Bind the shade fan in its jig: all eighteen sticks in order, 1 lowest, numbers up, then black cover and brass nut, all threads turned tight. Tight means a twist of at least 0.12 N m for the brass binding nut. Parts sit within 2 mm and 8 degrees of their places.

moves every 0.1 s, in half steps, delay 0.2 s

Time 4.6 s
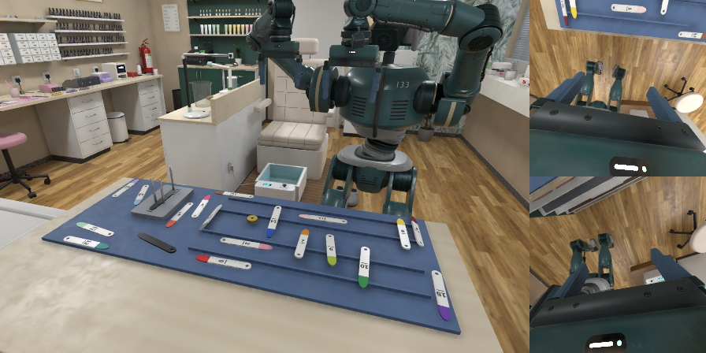C525 R508539504500600500409500541110e491505574 L550540448500600501409500542110e624498451

hold
B500499500
B501497501
B503494501
B505490502
B506486503
B507483503
B509481504
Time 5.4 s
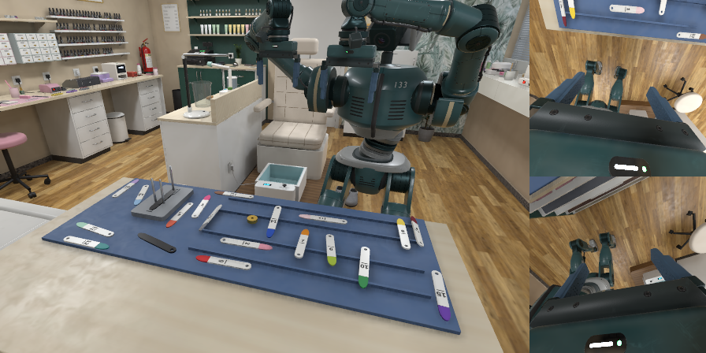C525 R506539504500600500409500541110e489505574 L548540448500600501409500541110e621498451

B510478504
B511475505
B512472505
B513470506
B514468507
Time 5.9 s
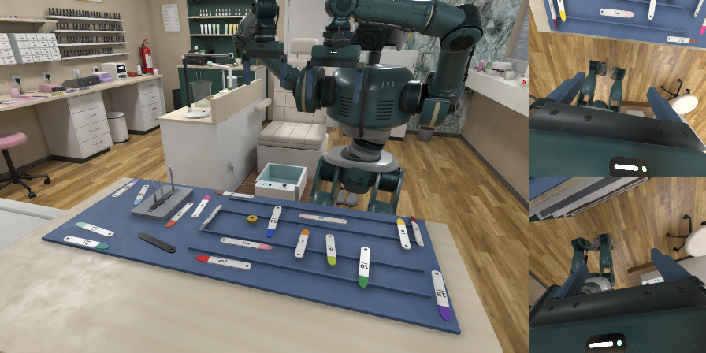C525 R493539502500600500408500540110e473505572 L536540447500600501408500540110e608498452

B515466507
B516464507
B517463508
B518462508
B518461508
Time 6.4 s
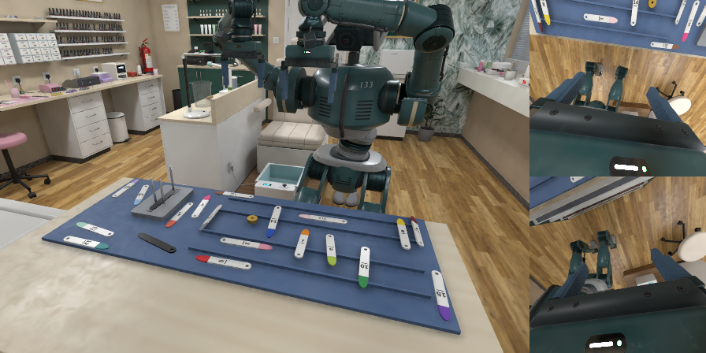C525 R477539500500600500407500538110e457505569 L521540446500600501407500538110e594498452

B518459508
B518459508
B518459508
B518460508
B518460508
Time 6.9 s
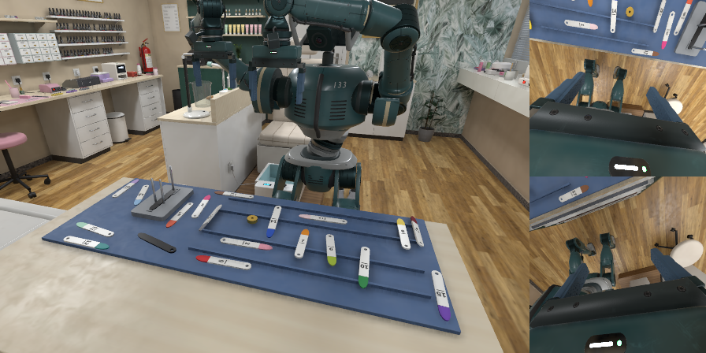C525 R455539496500600500406500535110e433505565 L501540444500600501406500535110e574498452

B518461508
B517462508
B517463508
B516464507
B515466507
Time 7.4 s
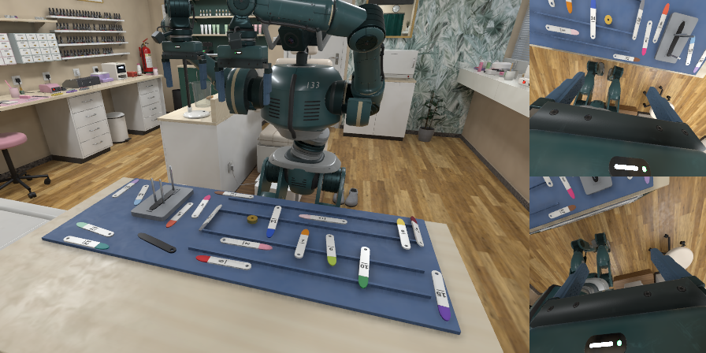C525 R433539492500600500405500532110e409505560 L481540440500600501405500532110e554498451

B514468506
B513470506
B512473505
B511475505
B510478504
